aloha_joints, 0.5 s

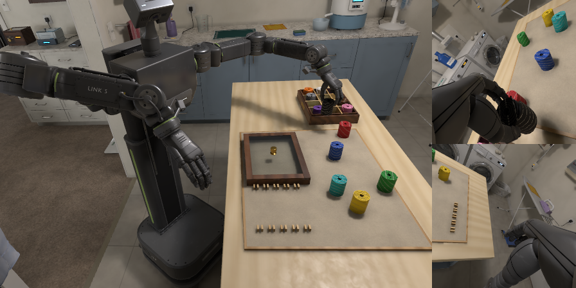R joints -23 128 28 118 91 -49 55, 503 -265 270, 0 0 -100, 100 0 0, 81, tips 13 -10 103, 18 89 104, 3 90 105, -11 90 102, -24 88 86. L joints 83 80 -83 85 91 -53 -3, 540 487 152, 0 -1 -100, -99 12 0, 44, tips 13 -11 104, 20 -68 105, 6 -66 105, -9 -35 48, -18 -35 43. Torso joints 733. Base. Camera 903 -594 723, -56 58 -59, 75 66 -7
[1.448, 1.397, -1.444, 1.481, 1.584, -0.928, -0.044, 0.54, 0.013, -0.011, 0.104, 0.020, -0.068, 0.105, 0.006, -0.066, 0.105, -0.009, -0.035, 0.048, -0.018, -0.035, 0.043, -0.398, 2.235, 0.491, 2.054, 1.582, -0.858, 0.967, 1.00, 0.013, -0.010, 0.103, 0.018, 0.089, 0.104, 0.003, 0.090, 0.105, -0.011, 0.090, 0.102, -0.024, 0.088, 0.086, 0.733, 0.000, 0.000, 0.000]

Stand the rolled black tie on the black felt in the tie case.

[1.380, 1.394, -1.407, 1.143, 1.729, -0.911, -0.303, 0.36, 0.014, -0.023, 0.104, 0.020, -0.061, 0.105, 0.005, -0.060, 0.104, -0.009, -0.036, 0.047, -0.018, -0.035, 0.043, -0.398, 2.235, 0.490, 2.054, 1.581, -0.858, 0.967, 1.00, 0.013, -0.010, 0.103, 0.018, 0.089, 0.104, 0.003, 0.090, 0.105, -0.011, 0.090, 0.102, -0.024, 0.088, 0.086, 0.733, 0.000, 0.000, 0.000]
